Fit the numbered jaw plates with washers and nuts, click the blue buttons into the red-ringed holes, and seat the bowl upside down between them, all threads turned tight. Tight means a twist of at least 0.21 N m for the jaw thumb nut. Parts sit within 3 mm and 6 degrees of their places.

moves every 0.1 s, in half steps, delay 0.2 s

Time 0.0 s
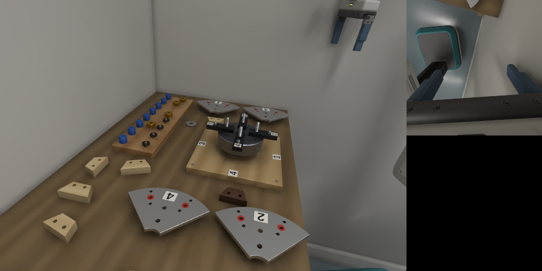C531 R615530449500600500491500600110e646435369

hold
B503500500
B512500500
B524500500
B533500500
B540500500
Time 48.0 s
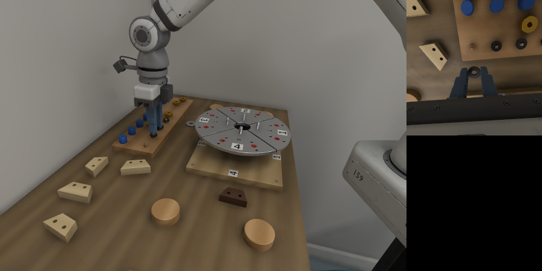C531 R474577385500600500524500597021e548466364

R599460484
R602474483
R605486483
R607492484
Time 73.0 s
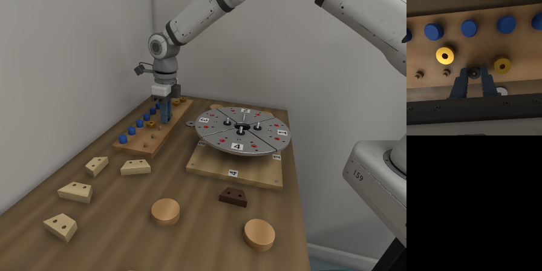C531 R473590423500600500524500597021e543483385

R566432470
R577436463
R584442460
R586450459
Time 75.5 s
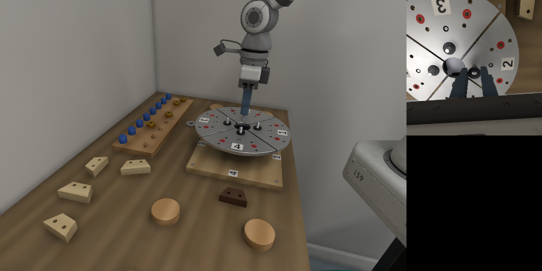C531 R531568397499600500524500597021e585441365

R500510500
R500510500
R500510500
R500508500
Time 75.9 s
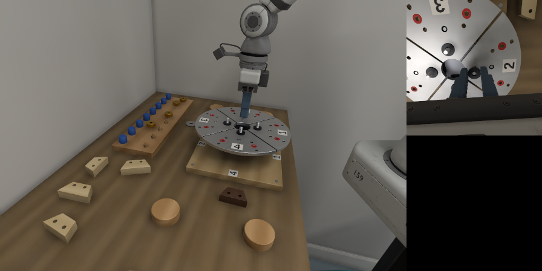C531 R531570397500600500524500597021e583442365

R500510500
R502510501
R502510501
R500508500
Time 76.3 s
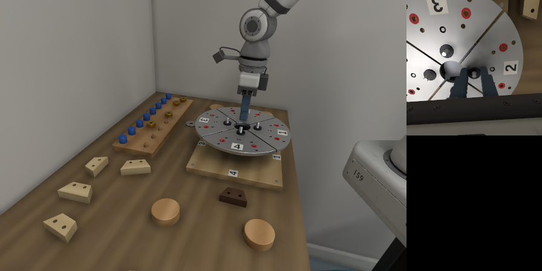C531 R531573397500600500524500597021e582442366

hold
R500502500
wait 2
R501502498500500500511
hold
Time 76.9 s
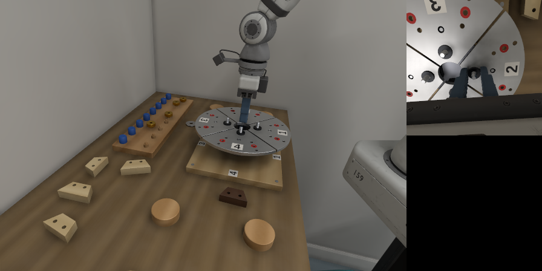C531 R531574397500600500524500597021e581443367

hold
hold
R501492503
R501478503
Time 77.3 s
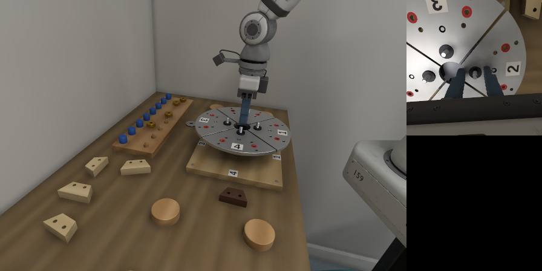C531 R531574397500600500524500597031e581443367

R493464503
R481458505
R458466511500500500506
R432484519
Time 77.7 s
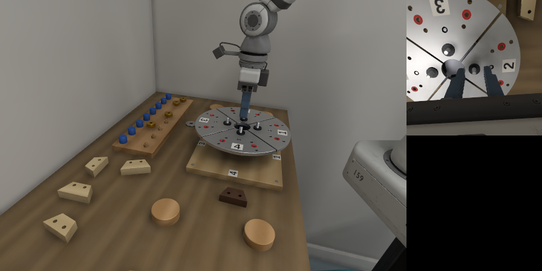C531 R530568397499600500524500597032e583441365

R411498525
R400504528
R398508528
R398512528500500500500
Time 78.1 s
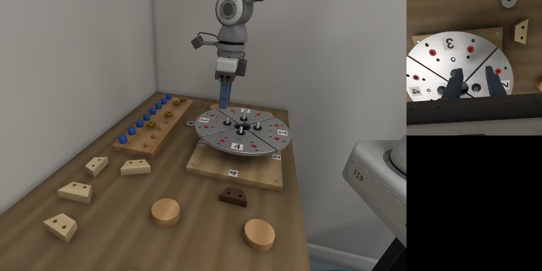C531 R514565402500600500524500597038e577444367

R399520527
R400526528
R402530529
R403534527
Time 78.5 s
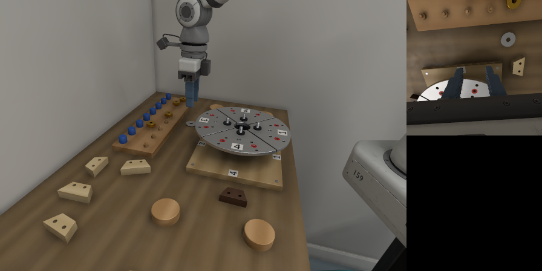C531 R492568407501600500524500597038e562456372

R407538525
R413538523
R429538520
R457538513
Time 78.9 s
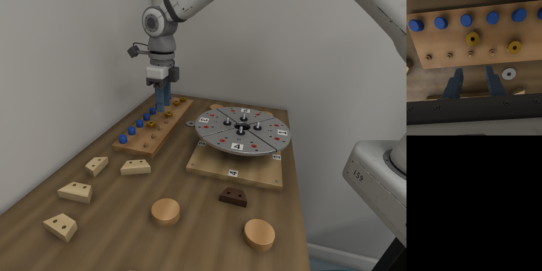C531 R471576413501600500524500597038e547472377

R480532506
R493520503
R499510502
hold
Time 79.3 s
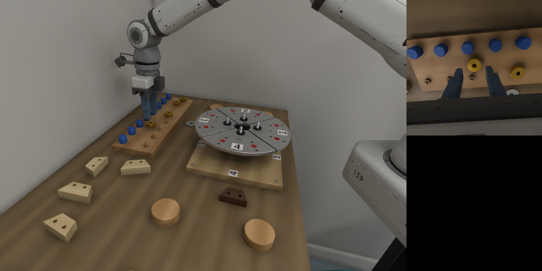C531 R462583415500600500524500597038e539486380

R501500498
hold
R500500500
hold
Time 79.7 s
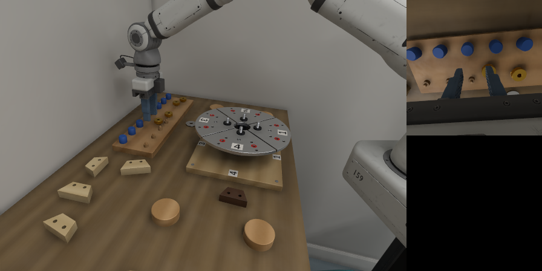C531 R462584415500600500524500597038e539486380

hold
R510502511
R518508520
R524512526
R522516525
R514522516
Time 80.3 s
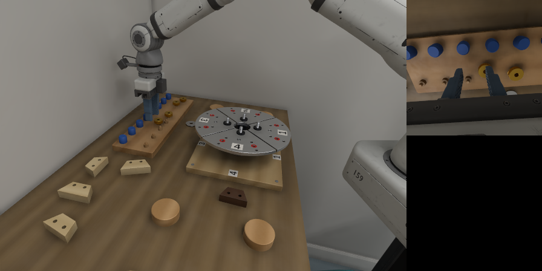C531 R465586418500600500524500597038e540486382

R505528508
R501522503
R502512501
R503506499
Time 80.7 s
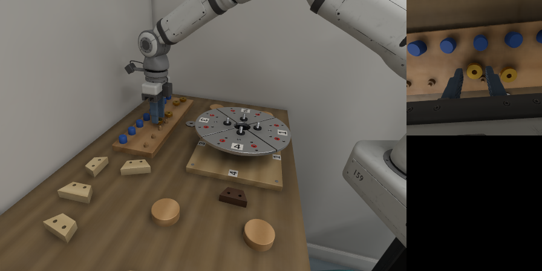C531 R467590421500600500524500597038e540488384

hold
hold
R500500500500500500462
hold
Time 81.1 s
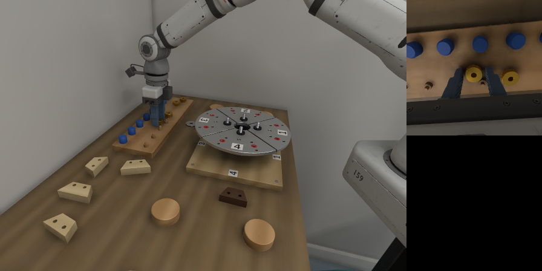C531 R467592421500600500524500597038e539488384

hold
hold
hold
hold
hold
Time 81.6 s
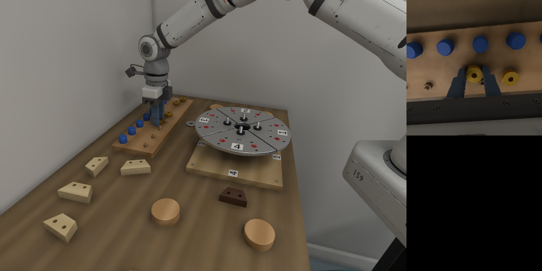C531 R467592421500600500524500597027e539488384

hold
R500482500
R504462498
R516444489
R532434475
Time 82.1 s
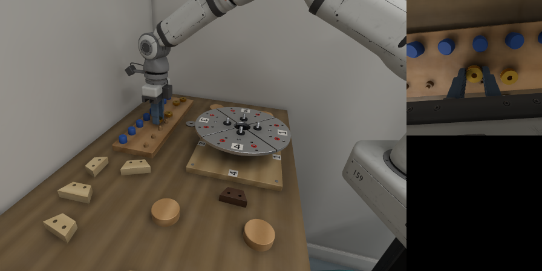C531 R467590421500600500524500597027e540488384

R553432460
R569438449
R574444445
R575448443
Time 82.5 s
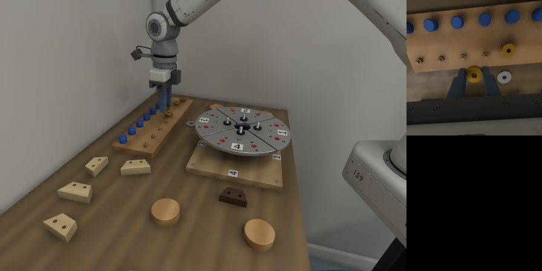C531 R476576415500600500524500597027e547474380

R579456441
R581464437
R585474435
R585484435
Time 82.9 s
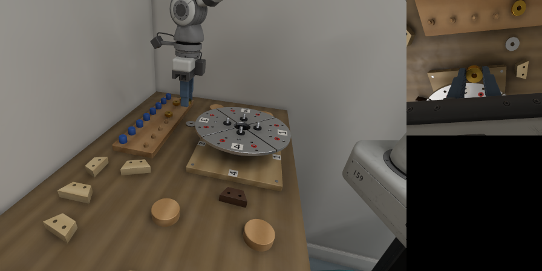C531 R493566402499600500524500597027e561456371

R585492435
R584496437
R581498442
R570500447
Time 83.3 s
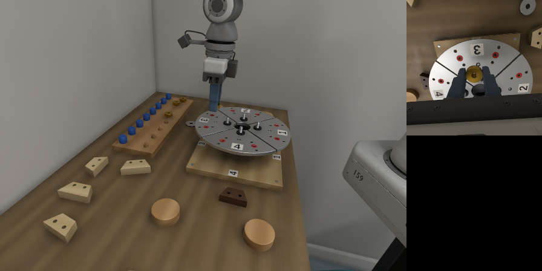C531 R512563388499600500524500597027e575445362

R549510462
R530518478
R512518491
R505512496
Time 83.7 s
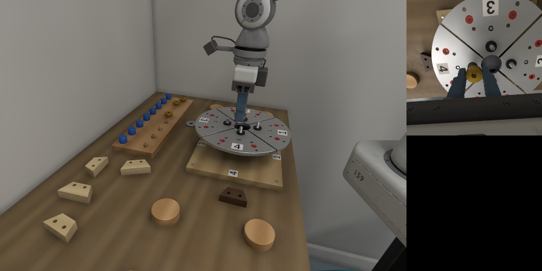C531 R525564378500600500524500597027e585439356

R500506500
hold
hold
R500500500
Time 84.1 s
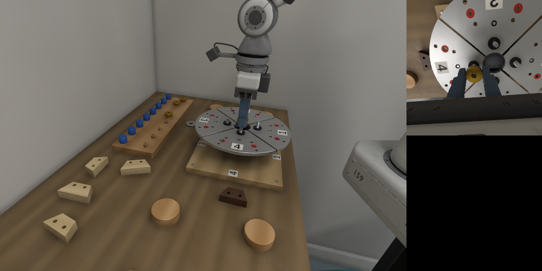C531 R526567378500600500524500597027e585439356

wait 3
R501502498
R501504498
R501506498
R500508500
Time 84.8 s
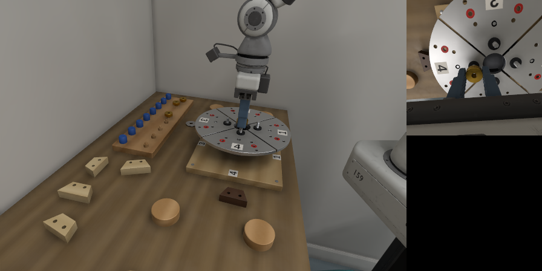C531 R526567378500600500524500597027e584439356

R500510500
R500510500
R500510500
R500508500
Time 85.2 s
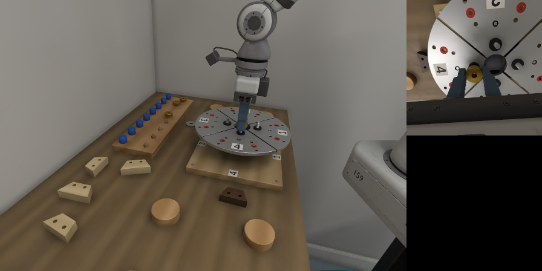C531 R526569377500600500524500597027e583440357

R500504500
hold
hold
R502500501500548500500
R502500501500596500500
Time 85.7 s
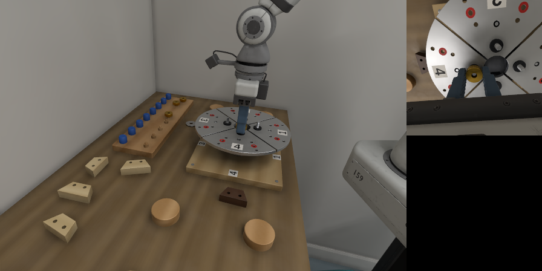C531 R526571377500600500524500597027e581441357

R502500501500612500500
R502500501500614500500
R502500501501614498500
R502500501501614498500
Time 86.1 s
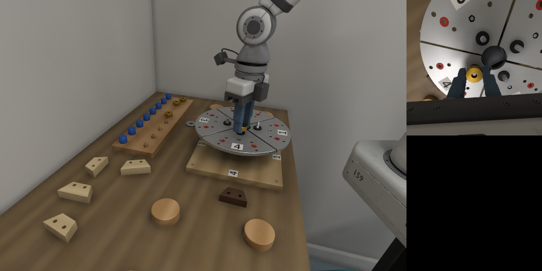C531 R526571377500600500572500569027e582441357

R502500501500614500500
R502500501500614500500
R502500501501614498500
R502500501501614498500
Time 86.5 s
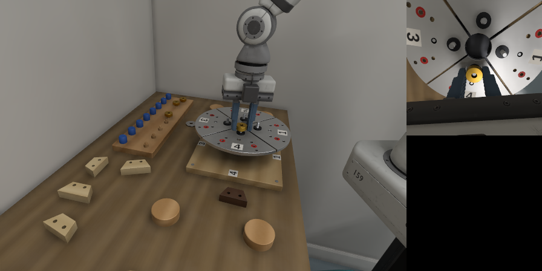C531 R526571377499600500599501490027e582441357

R502500501500614500500
R502500501498614499500
R502500501499614497500
R502500501499606497500
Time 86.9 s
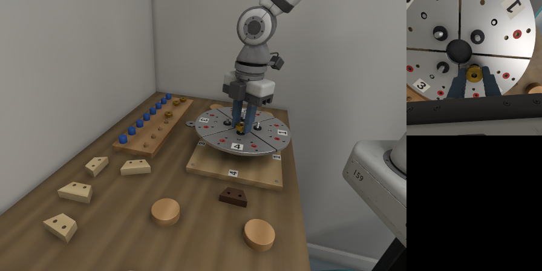C531 R526571377499600500557500418027e582441357

R502500501500566500500
R502500501500524500500
hold
hold
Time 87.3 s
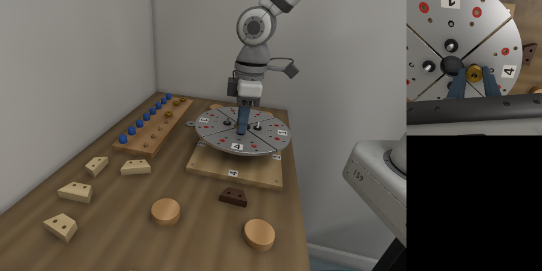C531 R526571377499600500489500401027e582441357

R502500501500492500510
R502500501500478500508
R500500500500440500500
R500500500500402500500
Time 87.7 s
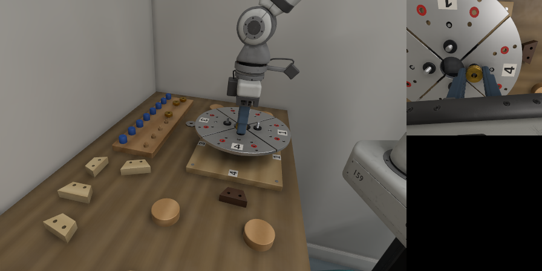C531 R526571377499600500489500401028e582441357

R500500500500386500500
R500500500500384500500
R500500500500382500500
R500500500500382500500
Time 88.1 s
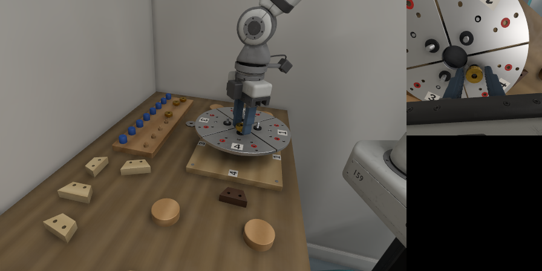C531 R526571378500600500550500413035e581441357

R500500500500384500500
R500498500500384500500
R500498500500382500500
R500500500500382500500
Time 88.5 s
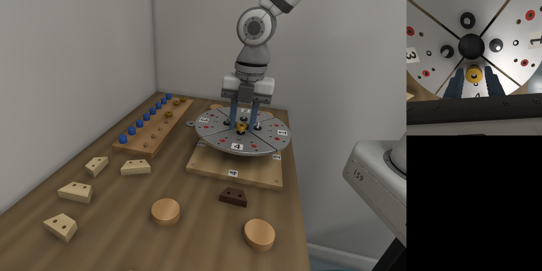C531 R526571378500600500599500484035e581441357

R500500500498382499500
R500500500498382499500
R500500500500384500500
R501500498500384500500
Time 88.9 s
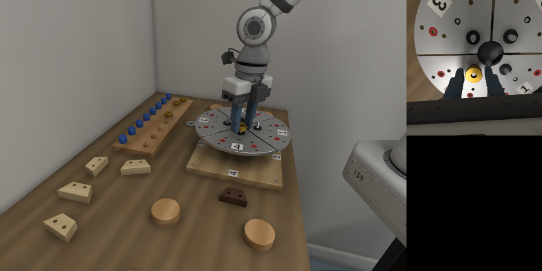C531 R526571378500600500575500566035e581441357

R501500498499382502500
R500500500499382502500
R502500501500382500500
R500498500500382500500
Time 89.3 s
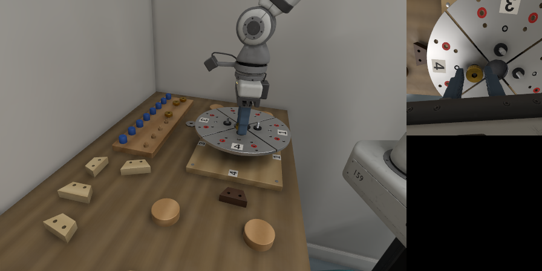C531 R526571377500600500496500600035e581441357

R500500500500384500500
R500500500500384500500
R500500500500382500500
R500500500499382502500
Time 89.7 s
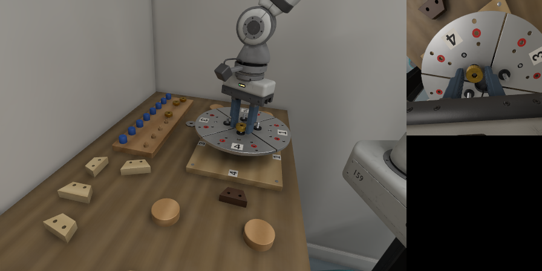C531 R526571377500600500420500560035e581441357

R500500500499384502500
R500498500500384500500
R500498500500382500500
R500500500499390502500
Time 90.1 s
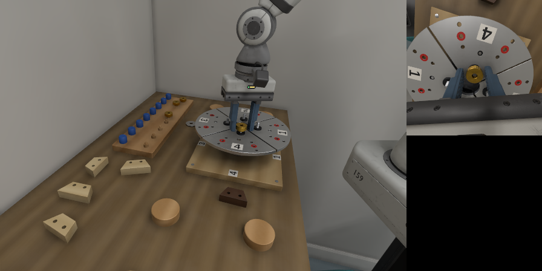C531 R526571377500600500403500476035e581441357

R502500501499432502500
R502500501500476500500
R500500500
hold
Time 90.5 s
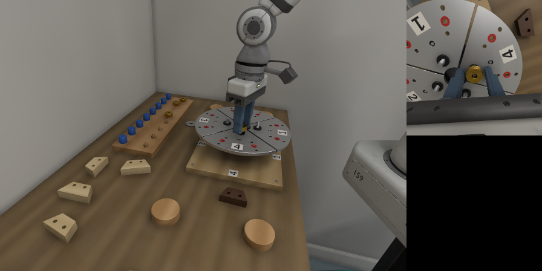C531 R526571377500600500444499417035e581441357

R500500500500502500465
R500500500500508500500
R500500500500520500500
R500500500500558500500
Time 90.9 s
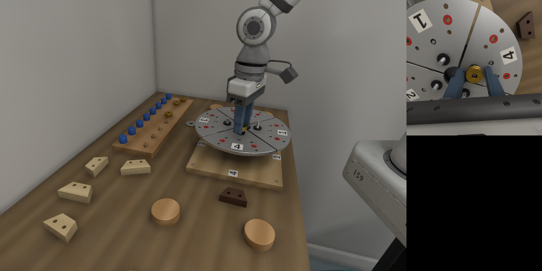C531 R526571378500600500445500416034e581441357

R500500500500596500500
R500500500501614498500
R502500501501618498500
R502500501501618498500
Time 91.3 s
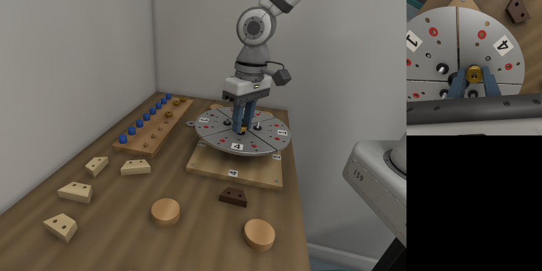C531 R526571377500600500416500446027e581441357

R502500501501618498500
R502500501501618498500
R502500501501616498500
R502500501501616498500
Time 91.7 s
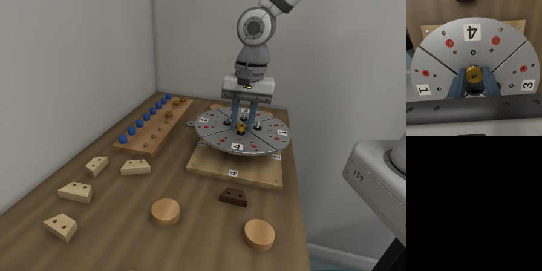C531 R526571377499600500405500532027e581441357

R502500501499618497500
R502500501499618497500
R502500501498618499500
R503500499500618500500
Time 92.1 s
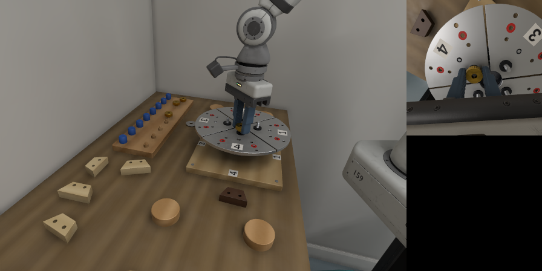C531 R526571377499600500464500593027e581441357

R503500499500618500500
R503500499498618499500
R503500499498618499500
R503500499500618500500
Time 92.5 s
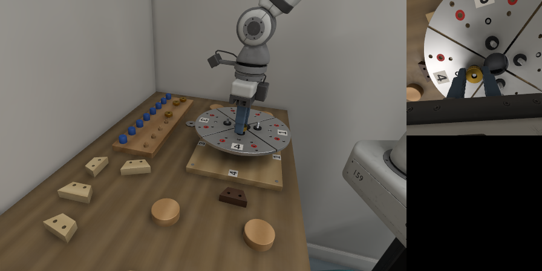C531 R526571378499600500550500587027e581441357

R503500499500618500500
R501500498498616499500
R501500498498616499500
R501500498500618500500
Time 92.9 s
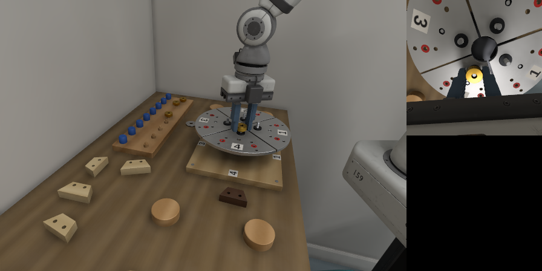C531 R526571378499600500599500515027e581441357

R501500498501618498500
R501500498498618499500
R500500500500618500500
R500500500500618500500
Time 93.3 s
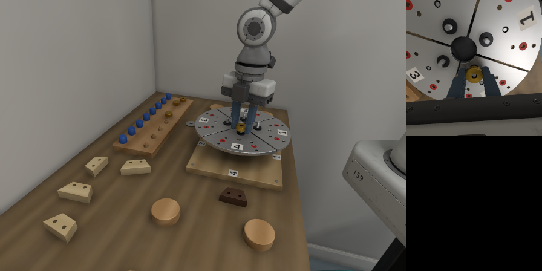C531 R526571378500600500575500433027e581441357

R500500500500610500500
R500500500500568500500
R500500500498524499500
hold
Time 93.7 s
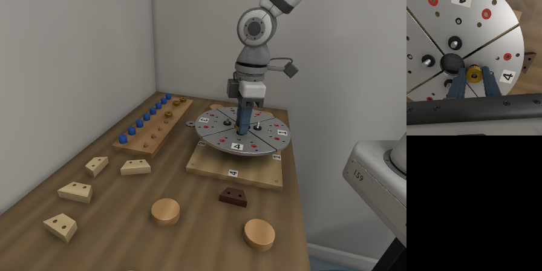C531 R526571377500600500497500400027e581441357

hold
R500500500500494500510
R500500500500480500508
R500500500500442500500
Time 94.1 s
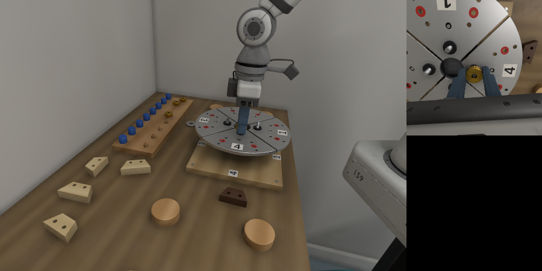C531 R526571377500600500487500401027e581441357

R500500500500402500500
R500500500500386500500
R500498500500384500500
R500498500498382499500
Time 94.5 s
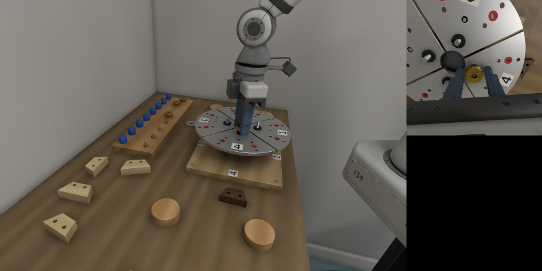C531 R526572377500600500529500404035e581441357

R500500500498382499500
R500500500499382502500
R500500500499382502500
R502500501500382500500
